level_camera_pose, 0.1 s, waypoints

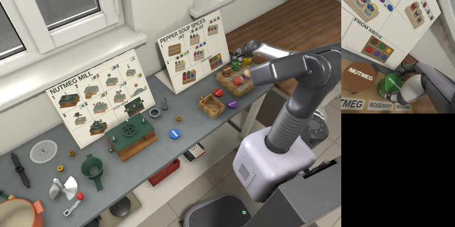R 361 928 1058, 0 100 0, -16 0 99, 43, tips 14 12 105, 21 68 105, 6 69 105, -9 36 47. Base. Camera 1019, 0 79 61, 100 0 0
R590732515500600500484500599043t500500500i500500500m500500500r500500500 B500500500

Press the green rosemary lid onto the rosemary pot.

R590734515500600500484500599029t504540485i497478495m499479494
